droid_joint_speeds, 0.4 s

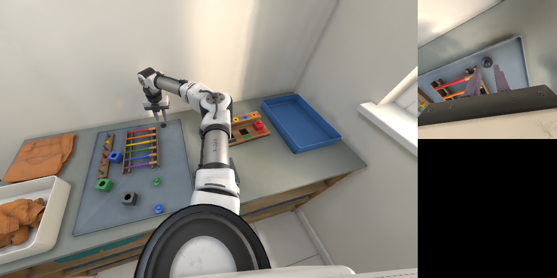R joints 14 90 -97 63 92 -83 49, 862 193 893, 2 0 -100, 1 -100 0, 28. Torso joints 679. Base. Camera 246 -6 1464, 62 -5 -78, -7 -100 0

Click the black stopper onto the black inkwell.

[-0.04, -0.10, -0.03, -0.07, -0.06, 0.04, -0.02, 0.75, 0.000, 0.000, 0.000, 0.000]
